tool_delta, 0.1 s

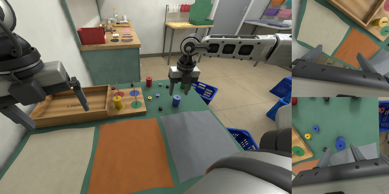R 152 325 393, 0 100 0, 100 0 6, 61. L -216 216 175, 0 100 0, 88 0 47, 110. Base. Head -28 42. Camera 411, 0 67 74, 100 0 0

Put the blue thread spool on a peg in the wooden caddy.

R500500507 B500500500 E501501
